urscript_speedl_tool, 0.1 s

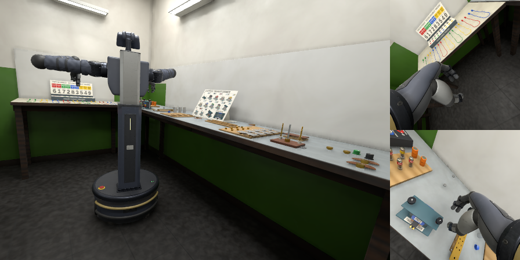R -502 5 2058, 1 100 1, 61 -1 79, 35, tips 14 22 124, 24 71 125, 6 72 125, -10 40 66, -21 39 59. L -1063 -2 1671, 0 100 0, 54 0 -84, 42, tips 15 -18 125, 24 -75 125, 6 -76 125, -10 -40 66, -21 -39 59. Base. Camera 1025, 2 19 98, 100 -8 0

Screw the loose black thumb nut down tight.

speedl(in_tool([-0.095, 0.021, -0.106, 0.00, 0.02, -1.07]), a=5) # right
rq_move(98) # right
set_thumb([0.000, -0.030, 0.000]) # right
set_index([0.000, 0.030, 0.000]) # right
set_middle([0.000, 0.030, 0.000]) # right
set_ring([0.000, 0.000, 0.000]) # right
set_little([0.000, 0.000, 0.000]) # right
speedl(in_tool([0.000, 0.000, 0.000, 0.00, 0.00, 0.00]), a=5) # left
rq_move(143) # left
set_thumb([0.000, 0.000, 0.000]) # left
set_index([0.000, 0.000, 0.000]) # left
set_middle([0.000, 0.000, 0.000]) # left
set_ring([0.000, 0.000, 0.000]) # left
set_little([0.000, 0.000, 0.000]) # left
set_base([0.000, 0.000, 0.00])
